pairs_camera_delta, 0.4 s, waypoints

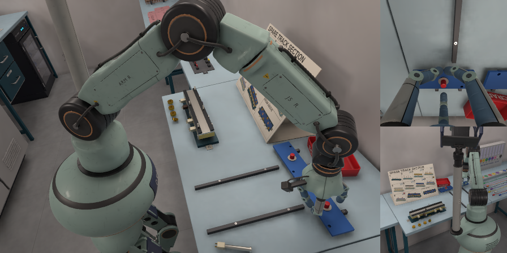R 323 206 692, 13 76 63, 31 -64 70, 44, tips 0 -10 147, 8 5 147, -61 35 146. Base. Camera 677, -13 -76 -63

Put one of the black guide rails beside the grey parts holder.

position x=-1 y=-4 z=-4 rotation rx=+0.0 ry=+0.0 rz=+0.0 grip=+1 thumb thumb_x=+0 thumb_y=-2 thumb_z=+0 index index_x=+2 index_y=+1 index_z=+0 middle middle_x=+0 middle_y=+0 middle_z=+0 | base forward=+0 left=+0 turn_left=+0.0
